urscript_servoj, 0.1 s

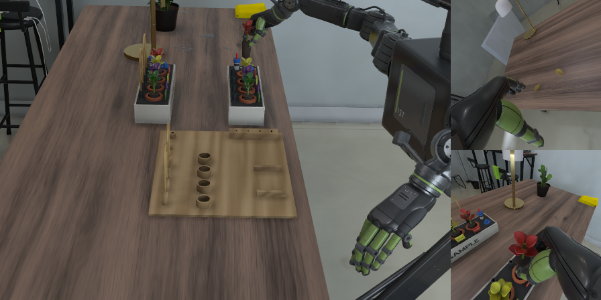R joints 108 112 -97 66 80 -50 46, 260 -829 193, 50 10 -86, 15 -99 -2, 17, tips 15 23 125, 15 66 126, 7 45 65, -10 41 58, -22 40 53. L joints 46 107 -34 128 80 -66 48, 366 420 259, 1 0 -100, -96 -26 -1, 96, tips 15 12 123, 21 -106 124, 4 -106 125, -13 -107 122, -28 -104 102. Torso joints 357. Base. Camera 899 1297 1008, -23 -84 -49, -97 24 3
servoj([1.8776, 1.9498, -1.7014, 1.1433, 1.4014, -0.8674, 0.7980]) # right
rq_move(209) # right
set_thumb([0.015, 0.023, 0.125]) # right
set_index([0.015, 0.066, 0.126]) # right
set_middle([0.007, 0.045, 0.065]) # right
set_ring([-0.010, 0.041, 0.058]) # right
set_little([-0.022, 0.040, 0.053]) # right
servoj([0.8040, 1.8627, -0.5991, 2.2328, 1.4037, -1.1545, 0.8352]) # left
rq_move(0) # left
set_thumb([0.015, 0.012, 0.123]) # left
set_index([0.021, -0.106, 0.124]) # left
set_middle([0.004, -0.106, 0.125]) # left
set_ring([-0.013, -0.107, 0.122]) # left
set_little([-0.028, -0.104, 0.102]) # left
set_torso([0.357])
set_base([0.000, 0.000, 0.0000])

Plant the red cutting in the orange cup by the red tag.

servoj([1.8886, 1.9552, -1.8160, 1.1345, 1.4363, -0.7681, 0.8031]) # right
rq_move(249) # right
set_thumb([0.016, 0.031, 0.123]) # right
set_index([0.016, 0.060, 0.124]) # right
set_little([-0.021, 0.040, 0.053]) # right
set_base([0.000, 0.000, 0.0001])
